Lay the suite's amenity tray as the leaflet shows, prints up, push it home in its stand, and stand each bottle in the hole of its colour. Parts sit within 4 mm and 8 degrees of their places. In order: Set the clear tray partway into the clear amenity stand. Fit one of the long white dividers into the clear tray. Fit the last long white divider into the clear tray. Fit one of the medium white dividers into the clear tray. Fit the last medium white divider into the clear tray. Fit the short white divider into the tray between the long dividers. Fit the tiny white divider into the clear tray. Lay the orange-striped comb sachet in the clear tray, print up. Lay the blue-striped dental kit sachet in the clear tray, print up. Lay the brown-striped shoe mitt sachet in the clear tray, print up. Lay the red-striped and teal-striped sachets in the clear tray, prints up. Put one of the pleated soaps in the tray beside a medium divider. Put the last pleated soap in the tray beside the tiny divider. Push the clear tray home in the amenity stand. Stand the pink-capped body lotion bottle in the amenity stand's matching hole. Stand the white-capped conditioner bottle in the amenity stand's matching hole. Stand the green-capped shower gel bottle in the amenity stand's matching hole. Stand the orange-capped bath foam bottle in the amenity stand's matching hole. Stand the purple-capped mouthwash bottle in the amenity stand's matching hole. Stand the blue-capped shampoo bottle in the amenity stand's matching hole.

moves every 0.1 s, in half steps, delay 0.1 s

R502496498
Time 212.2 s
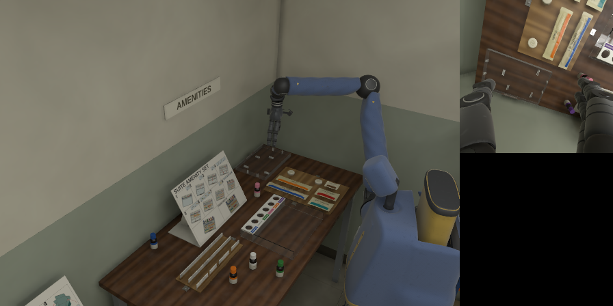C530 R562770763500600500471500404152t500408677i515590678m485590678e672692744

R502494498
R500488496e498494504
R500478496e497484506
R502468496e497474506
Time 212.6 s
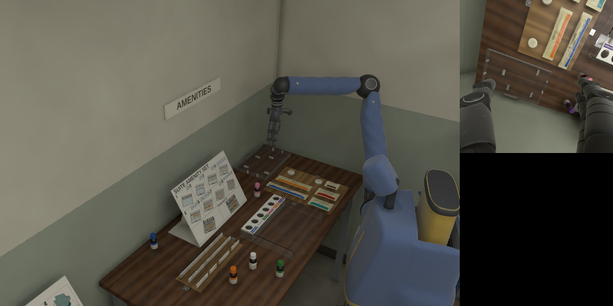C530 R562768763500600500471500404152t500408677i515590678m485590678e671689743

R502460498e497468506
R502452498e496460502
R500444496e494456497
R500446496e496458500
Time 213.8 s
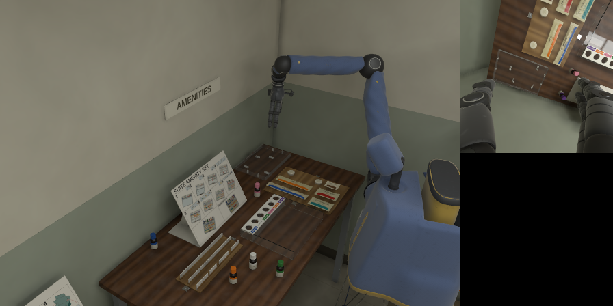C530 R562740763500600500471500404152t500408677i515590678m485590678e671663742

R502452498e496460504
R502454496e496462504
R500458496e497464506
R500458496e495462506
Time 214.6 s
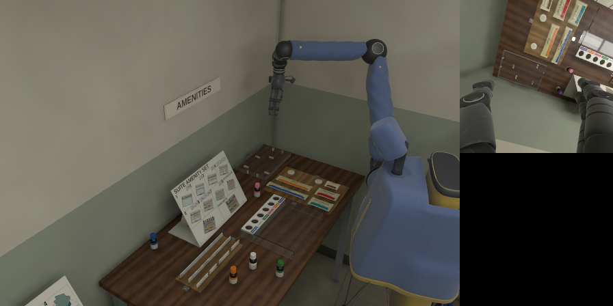C530 R562722763500600500471500404152t500408677i515590678m485590678e671644742

R502456498e496462504
R500456496e496462504
R500458496e497464506
R502456496e497462506
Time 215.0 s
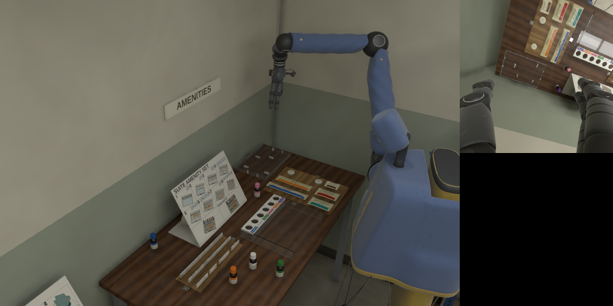C530 R562713763500600500471500404152t500408677i515590678m485590678e671636742

R502460496e497464508
R502466496e499466512
R502476496e499476512
R502484498e497490508
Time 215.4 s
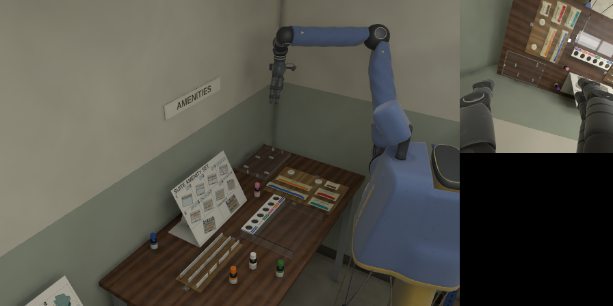C530 R562707763500600500471500404152t500408677i515590678m485590678e671629743

hold
hold
hold
hold
R502494496
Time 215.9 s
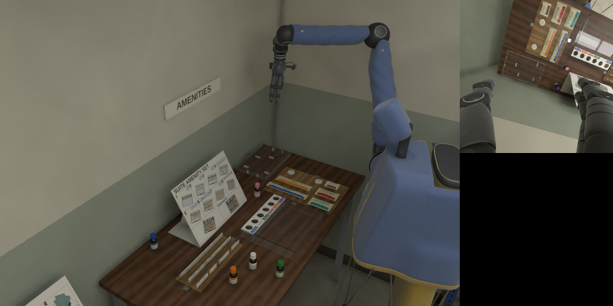C530 R562706763500600500471500404152t500408677i515590678m485590678e672628744

R502488496e496494504
R500478496e495484506
R500468496e495474506
R502462496e497468506
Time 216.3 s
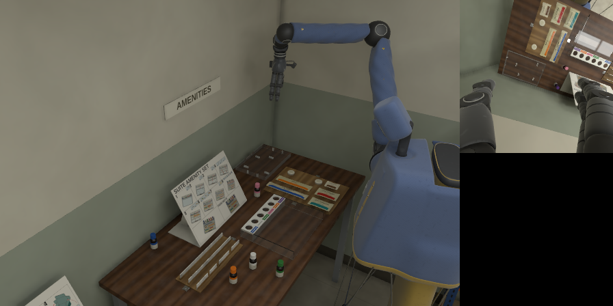C530 R562703763500600500471500404152t500408677i515590678m485590678e672626744

R502452496e496462502
R502444496e494458497
R502446496e494458497
R502454496e496460504
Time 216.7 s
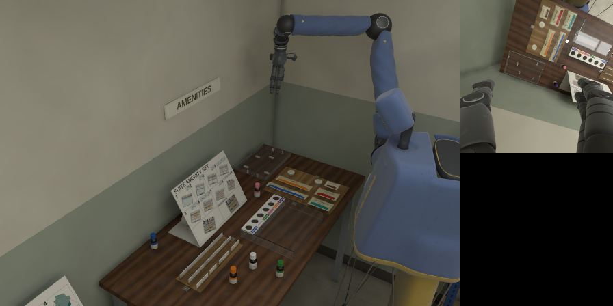C530 R562693763500600500471500404152t500408677i515590678m485590678e671617743

R502456496e496460504
R500454496e496460504
R500452496e496460504
R502452496e496460504
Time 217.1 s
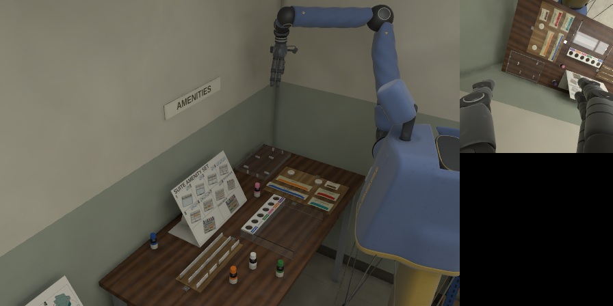C530 R562684763500600500471500404152t500408677i515590678m485590678e671608742

R502454496e497462506
R503454494e495462506
R502456496e495462506
R502454496e496460504
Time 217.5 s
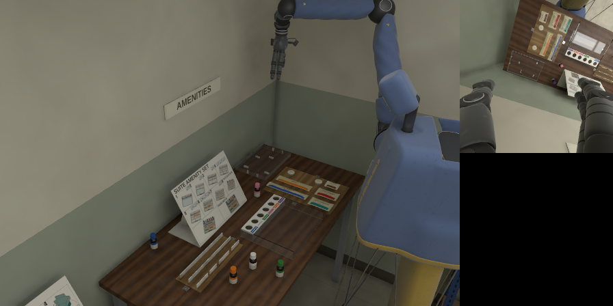C530 R562675763500600500471500404152t500408677i515590678m485590678e671599742

R502456496e495462506
R502454496e496462504
R502458496e495464506
R500456496e496462504
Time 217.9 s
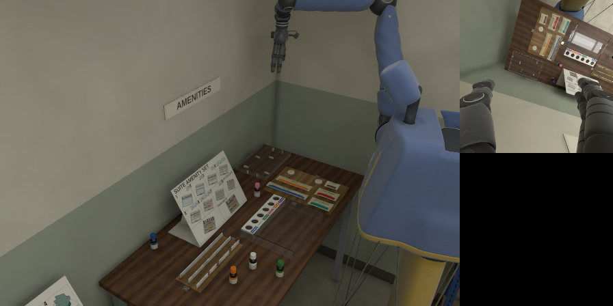C530 R562665763500600500471500404152t500408677i515590678m485590678e671587742

R500456496e496462504
R502454496e496462504
R503458494e497464506
R503456494e495464506
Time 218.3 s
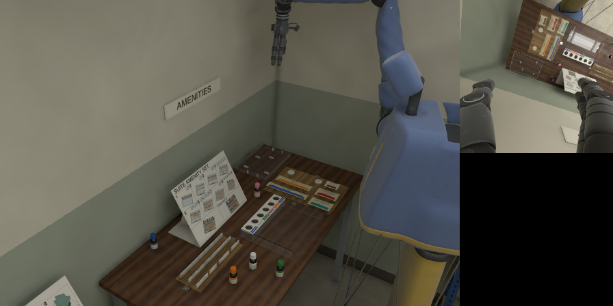C530 R562657763500600500471500404152t500408677i515590678m485590678e671581742

R502456496e495462506
R502456496e495460506
R502454496e495460506
R502458496e497464508
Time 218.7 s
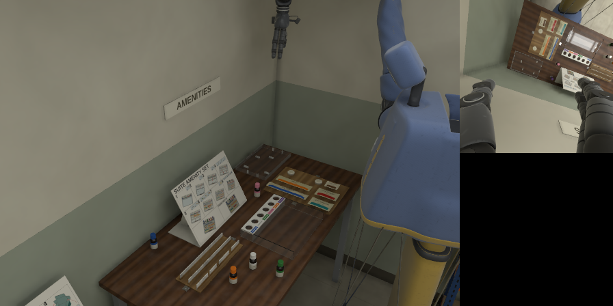C530 R562648763500600500471500404152t500408677i515590678m485590678e671572742

R502466496e497468512
R502476496e497476512
R502484496e497488508
hold
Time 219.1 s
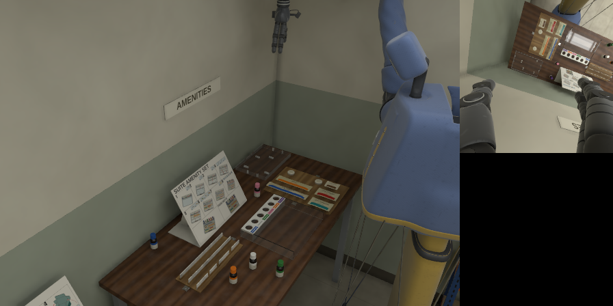C530 R562642763500600500471500404152t500408677i515590678m485590678e672564744

hold
hold
B499504499
R502496496 B498512496
B496520493
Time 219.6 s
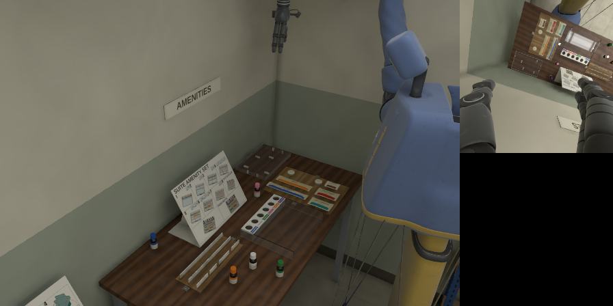C530 R562643763500600500470500404152t500408677i515590678m485590678e672564743

B495528490
B494536488
B492543485
B491550483
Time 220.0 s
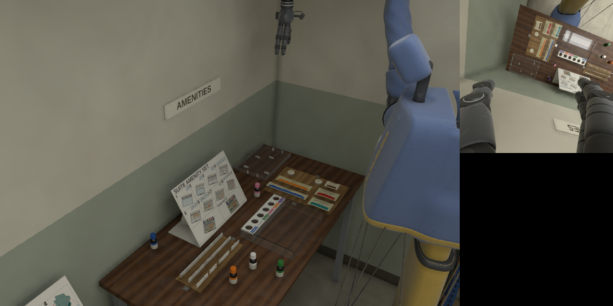C530 R566642752500600500467500405152t500408677i515590678m485590678e674563731

B490556481
B489561479
B489565477
B489569476
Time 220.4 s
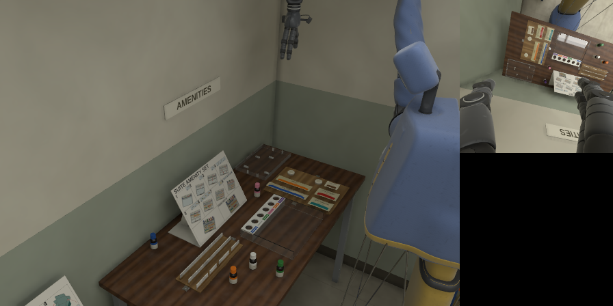C530 R573642732500600500461500408152t500408677i515590678m485590678e680564701

B488570476
B488571476
B488571475
B488570476
